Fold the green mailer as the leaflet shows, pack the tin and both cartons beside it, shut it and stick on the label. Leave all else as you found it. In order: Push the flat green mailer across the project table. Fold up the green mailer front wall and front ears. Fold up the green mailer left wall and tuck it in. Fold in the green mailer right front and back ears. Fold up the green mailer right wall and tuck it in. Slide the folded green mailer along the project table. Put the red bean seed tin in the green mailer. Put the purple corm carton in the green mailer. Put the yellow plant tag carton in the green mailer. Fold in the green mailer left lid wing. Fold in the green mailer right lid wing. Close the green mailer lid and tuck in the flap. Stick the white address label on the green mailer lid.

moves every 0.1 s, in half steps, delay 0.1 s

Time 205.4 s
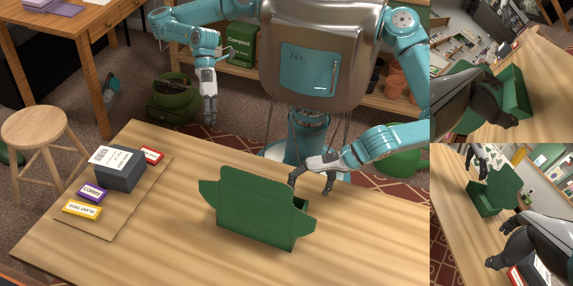C543 R492713511500600491501491400070t515505625i521589626m504589625e451683598 L564722443477597497597523499075t515498624i521408626m504408625e656695480

L573490509528474506500
L573490509528474506500
L573490509529474504500
L571490508531474505500
L565492508526476505500
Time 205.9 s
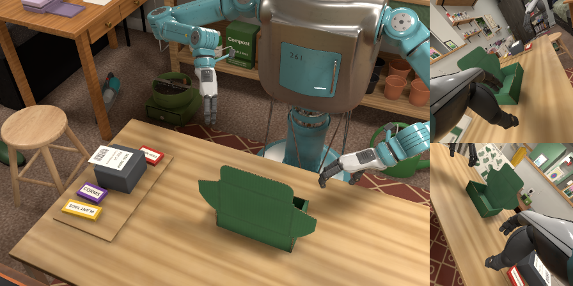C543 R492713511500600491501491400070t515505625i521589626m504589625e451683598 L583719446470594516593524529075t515498624i521408626m504408625e674692488

L540496505516486503500
L514498502
hold
hold
L504500500502498501500
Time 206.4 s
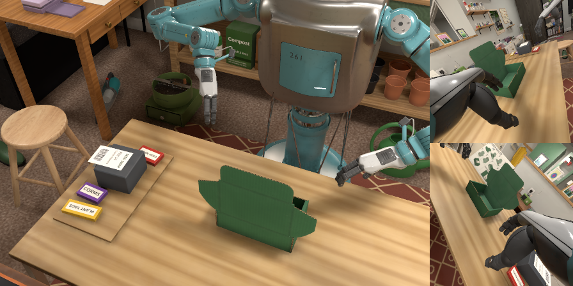C543 R492713511500600491501491400070t515505625i521589626m504589625e451683598 L588718447468592521590523536075t515498624i521408626m504408625e679690491

L529496504512490503500
L558492507523480504500e550466530
L573492509526474505500e560452538
L575492510528474506500
L575492510529474504500
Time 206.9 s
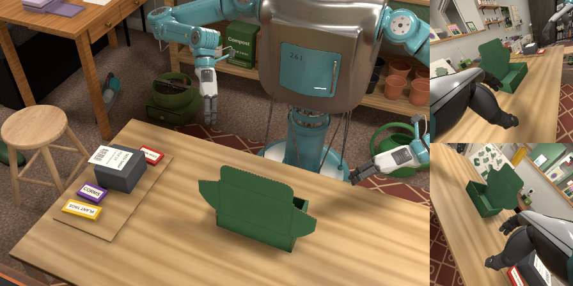C543 R492712511500600491501491400070t515505625i521589626m504589625e451682598 L602716449460586530581519555075t515498624i521408626m504408625e690681499

L575492510529474504500
L574492512528474506500
L572492511528474506500
L572492511529474504500
L568492509529476504500
